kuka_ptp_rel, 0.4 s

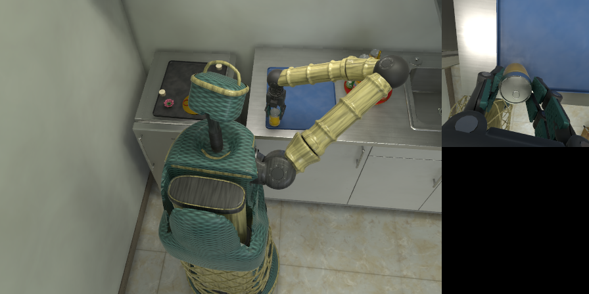R joints 135 43 44 138 -76 -60 84, 496 -159 88, 0 0 -100, -11 -99 0, 50. Torso joints 654. Base. Camera -691 -262 1602, 52 18 -83, 21 -98 -8

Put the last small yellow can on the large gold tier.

PTP_REL {A1 4.03, A2 3.99, A3 1.32, A4 -2.02, A5 5.29, A6 -5.25, A7 -8.29}
GRIP(40.7)
SET_torso({t1 -0.9})
